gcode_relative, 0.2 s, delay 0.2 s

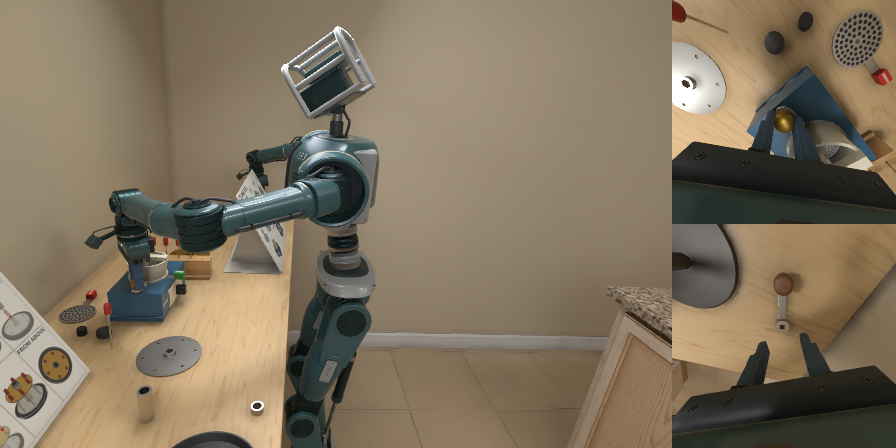R 296 -738 69, -15 -10 -98, 58 -82 0, 44. L 520 188 107, -1 -1 -100, 57 -82 0, 25. Base. Camera 138 1088 606, -11 -94 -33, -99 9 8

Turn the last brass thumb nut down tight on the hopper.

T2 G91 G1 X-0.6 Y0.4 Z0.0 A0.3 B0.2 C-23.7 S0.0
